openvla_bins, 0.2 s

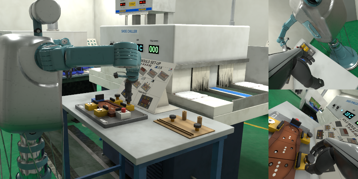R -29 48 1370, 0 98 22, -8 -22 97, 39, tips 15 20 124, 24 74 125, 6 73 125. L -433 -90 1657, -1 97 22, -40 -21 89, 64, tips 15 -7 124, 21 -87 126, 4 -86 125. Base. Camera 442, 1 -97 -23

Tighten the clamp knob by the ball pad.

128 128 129 128 71 114 105 128 128 128 128 128 128 128 128 128 128 128 128 128 128 128 172 128 128 128 128 128 128 128 128 128 128 128 128
